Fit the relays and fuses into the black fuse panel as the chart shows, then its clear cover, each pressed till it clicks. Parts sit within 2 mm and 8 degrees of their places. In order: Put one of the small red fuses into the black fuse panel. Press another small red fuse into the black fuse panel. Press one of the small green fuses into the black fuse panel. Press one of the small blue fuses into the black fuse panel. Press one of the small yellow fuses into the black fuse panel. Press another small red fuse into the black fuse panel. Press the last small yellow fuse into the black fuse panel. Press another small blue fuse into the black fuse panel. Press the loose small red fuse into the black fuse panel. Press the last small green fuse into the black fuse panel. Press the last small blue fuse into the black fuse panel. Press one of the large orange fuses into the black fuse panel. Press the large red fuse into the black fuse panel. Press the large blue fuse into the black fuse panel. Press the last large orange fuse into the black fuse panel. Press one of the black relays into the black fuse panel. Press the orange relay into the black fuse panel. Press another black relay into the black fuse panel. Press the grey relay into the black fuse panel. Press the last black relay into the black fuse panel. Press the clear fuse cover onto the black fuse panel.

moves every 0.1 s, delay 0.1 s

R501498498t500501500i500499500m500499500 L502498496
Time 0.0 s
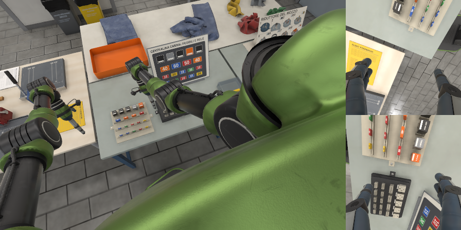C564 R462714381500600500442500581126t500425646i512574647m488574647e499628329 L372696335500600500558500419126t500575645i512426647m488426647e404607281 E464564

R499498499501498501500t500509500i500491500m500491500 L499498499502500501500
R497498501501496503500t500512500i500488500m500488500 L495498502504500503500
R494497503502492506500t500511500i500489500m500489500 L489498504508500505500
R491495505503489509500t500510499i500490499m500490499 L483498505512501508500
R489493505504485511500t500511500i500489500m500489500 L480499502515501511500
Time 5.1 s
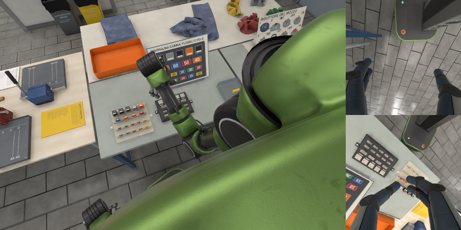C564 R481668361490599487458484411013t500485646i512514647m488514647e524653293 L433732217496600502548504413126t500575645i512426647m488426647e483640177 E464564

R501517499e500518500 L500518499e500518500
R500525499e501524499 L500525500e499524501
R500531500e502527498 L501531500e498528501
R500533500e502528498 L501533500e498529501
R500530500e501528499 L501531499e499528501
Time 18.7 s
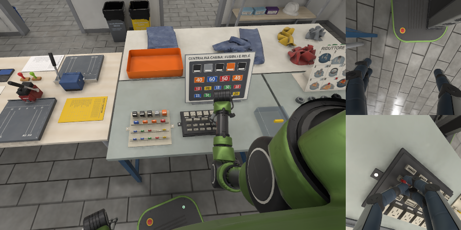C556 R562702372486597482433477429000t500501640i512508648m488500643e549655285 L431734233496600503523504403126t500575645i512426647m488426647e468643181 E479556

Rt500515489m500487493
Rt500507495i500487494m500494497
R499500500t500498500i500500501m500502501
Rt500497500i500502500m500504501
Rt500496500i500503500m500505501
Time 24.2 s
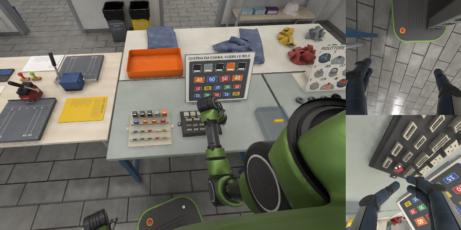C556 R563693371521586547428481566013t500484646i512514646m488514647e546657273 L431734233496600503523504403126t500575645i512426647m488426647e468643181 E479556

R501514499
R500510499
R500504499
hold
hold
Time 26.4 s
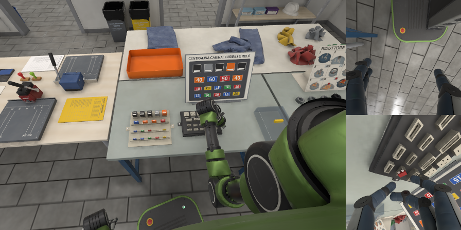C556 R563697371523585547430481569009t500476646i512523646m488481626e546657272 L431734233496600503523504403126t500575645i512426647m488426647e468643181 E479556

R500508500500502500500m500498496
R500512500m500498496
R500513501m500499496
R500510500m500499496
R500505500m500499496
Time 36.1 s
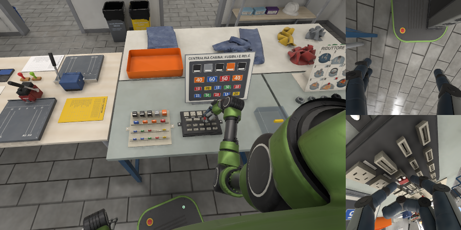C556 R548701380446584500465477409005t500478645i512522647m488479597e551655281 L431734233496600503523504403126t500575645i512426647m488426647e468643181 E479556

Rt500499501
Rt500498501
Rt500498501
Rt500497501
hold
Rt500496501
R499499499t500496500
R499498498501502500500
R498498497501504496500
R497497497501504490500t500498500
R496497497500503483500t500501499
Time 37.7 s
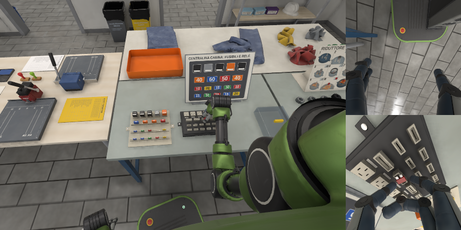C556 R547700379474596501456489411006t500477646i512521647m488479597e548656277 L431734233496600503523504403126t500575645i512426647m488426647e468643181 E479556

R497499500498500479500
R497500499498500479500
R497500499498500479500
R496501500498500479500
R497501500498500479500
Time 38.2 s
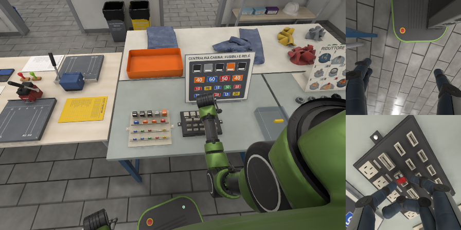C556 R546700379503600498454500411006t500477646i512521647m488479597e545656279 L431734233496600503523504403126t500575645i512426647m488426647e468643181 E479556

R497501500498500479500
R497501499498500479500
R497502500498500479500
R497502500498500479500
R498503500498500479500
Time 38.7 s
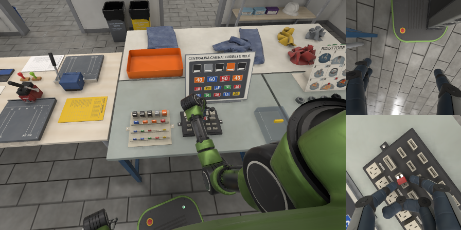C556 R546701379533594495455510411006t500477646i512521647m488479597e542655283 L431734233496600503523504403126t500575645i512426647m488426647e468643181 E479556

R498503499497500479500
R498503499498500479500
R498503499498500483500
R499502499499500489500
R499502499
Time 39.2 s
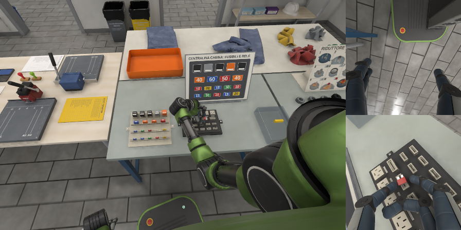C556 R545702379557581492460519411006t500477646i512521647m488479597e537653287 L431734233496600503523504403126t500575645i512426647m488426647e468643181 E479556

R500502499
hold
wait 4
R501499499
R501499499500499500500
hold
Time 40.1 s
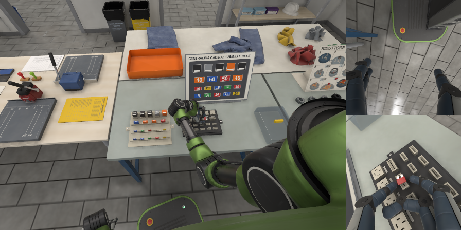C556 R545703379560580491460520410006t500477646i512521647m488479597e536653288 L431734233496600503523504403126t500575645i512426647m488426647e468643181 E479556

hold
hold
Rt500512499i500490499
hold
Rt500513499i500490499
Rt500513498i500490498
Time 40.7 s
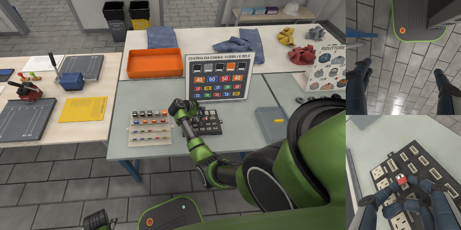C556 R546703379560580492461520410000t500485646i512516646m488479597e537653288 L431734233496600503523504403126t500575645i512426647m488426647e468643181 E479556

Rt500514497i500489498
Rt500515496i500488497
hold
Rt500513495
Ri500486495
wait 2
R500499497
R500496497
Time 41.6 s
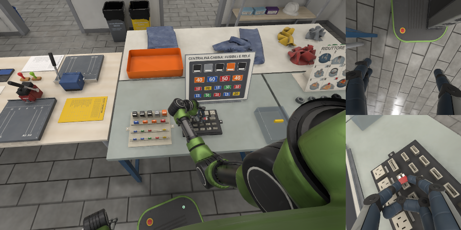C556 R545703380560580492461520410000t500488647i512516648m488479597e537653288 L431734233496600503523504403126t500575645i512426647m488426647e468643180 E479556

R500494497
R501492497501501501500
R501492498505505505500
R501491499509509509500
R501491499512512513500
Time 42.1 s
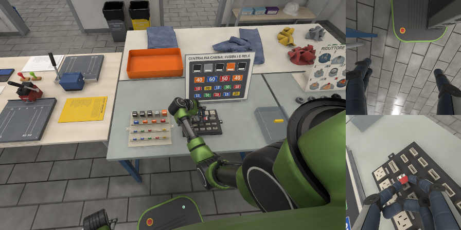C556 R546700379557582493458521412000t500489647i512518649m488479597e537653287 L431734233496600503523504403126t500575645i512426647m488426647e468643181 E479556

R502490499514513514500
R503490498515513514500
R504491497515513514500
R507492495515513514500
R509493495515513515500
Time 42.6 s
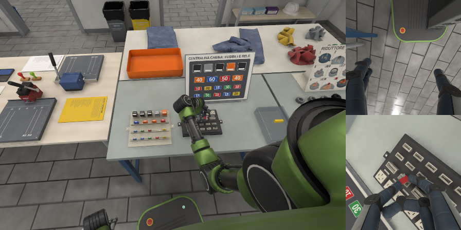C556 R546697379540592501439528426000t500489647i512518649m488479597e539655284 L431734233496600503523504403126t500575645i512426647m488426647e468643181 E479556

R510495494514513514500
R511497493514513514500
R512499492514513514500
R512499492515513514500
R512499492515513514500
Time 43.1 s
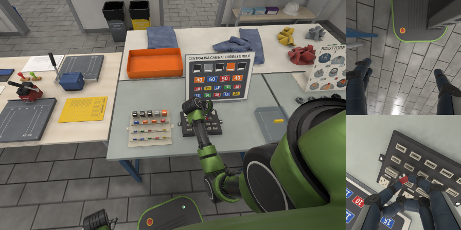C556 R550696377522596515421527445000t500489647i512518649m488479597e543656276 L431734233496600503523504403126t500575645i512426647m488426647e468643181 E479556

R512499493515513514500
R512500493515513515500
R512500493515513515500
R512501492514513515500
R511500492515513514500
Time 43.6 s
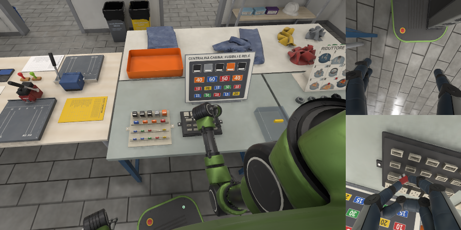C556 R554696375508595532409519464000t500489647i512518649m488479597e546657266 L431734233496600503523504403126t500575645i512426647m488426647e468643181 E479556

R511500492515513514500
R512500492515513514500
R512500493515513514500
R511501492514513514500
R511501492514513514500
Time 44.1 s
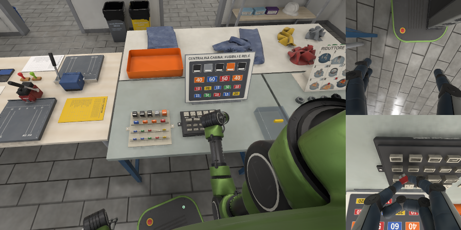C556 R559696372496585552401504486000t500489647i512518649m488479597e547657256 L431734233496600503523504403126t500575645i512426647m488426647e468643181 E479556

R511502492515513515500
R511502493515513515500
R509504493515513515500
R507506495515513514500
R505507496515513514500
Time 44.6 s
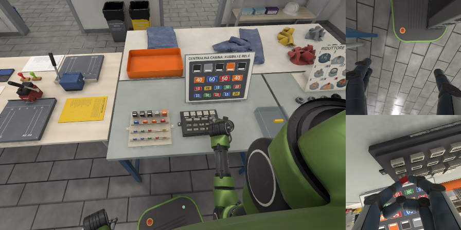C556 R562697370491572568401486502000t500489647i512518649m488479597e546656246 L431734233496600503523504403126t500575645i512426647m488426647e468643181 E479556

R502507497515513514500
R501506498514512514500
R500505499510509510500
hold
hold
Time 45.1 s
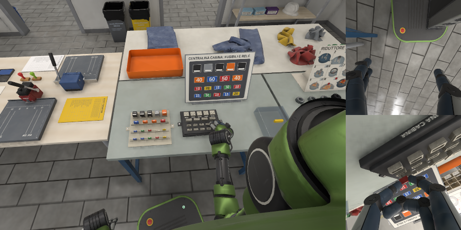C556 R564699369492554584408465515000t500489647i512518649m488479597e544655240 L431734233496600503523504403126t500575645i512426647m488426647e468643181 E479556

hold
hold
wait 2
R500501500503498502500
R501502500506496503500
R501503500506496503500
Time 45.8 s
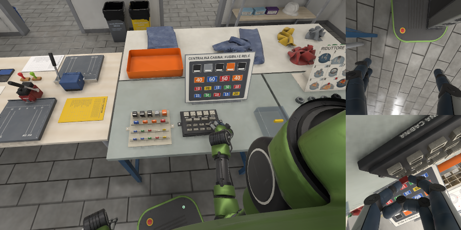C556 R564699370491553585408463514000t500489647i512518649m488479597e544654240 L431734233496600503523504403126t500575645i512426647m488426647e468643181 E479556

R501503500
R500502500
R500503500
hold
hold
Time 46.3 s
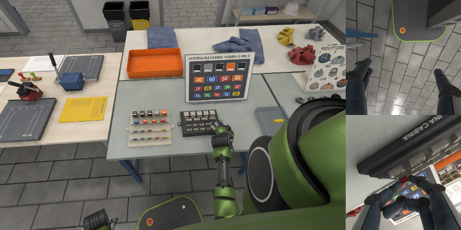C556 R564700370488549587409460509000t500492646i512517648m488479597e543654238 L431734233496600503523504403126t500575645i512426647m488426647e468643181 E479556

hold
R500500501
hold
R499501501
R499501501
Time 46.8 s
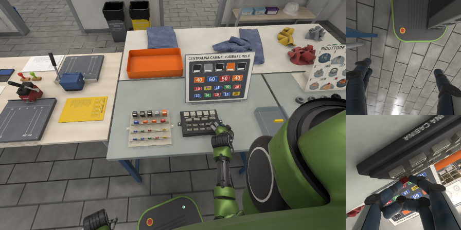C556 R564701370488548587409461509000t500492646i512518649m488479597e543654239 L431734233496600503523504403126t500575645i512426647m488426647e468643181 E479556

hold
hold
hold
R500501499
hold
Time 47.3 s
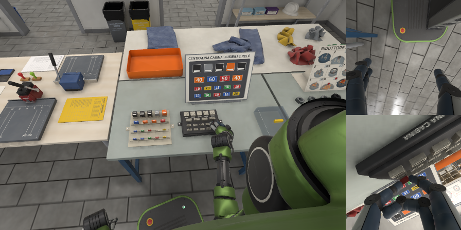C556 R564701370488548587409461509000t500491646i512519649m488479597e543654239 L431734233496600503523504403126t500575645i512426647m488426647e468643181 E479556

hold
R499501499
hold
hold
hold
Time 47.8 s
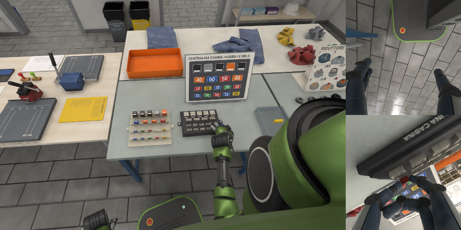C556 R564701370488548587409461509000t500491646i512519649m488479597e543654239 L431734233496600503523504403126t500575645i512426647m488426647e468643181 E479556

hold
R499501500
hold
R498501500
hold
R499502501
hold
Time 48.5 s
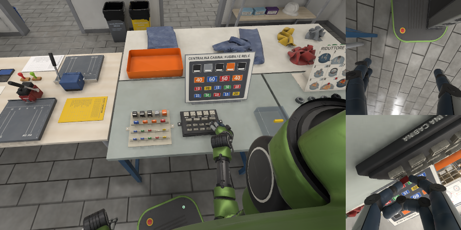C556 R563701370488548587409461509000t500491646i512519649m488479597e543654239 L431734233496600503523504403126t500575645i512426647m488426647e468643181 E479556

hold
R500501501
hold
R501501500
R501502499
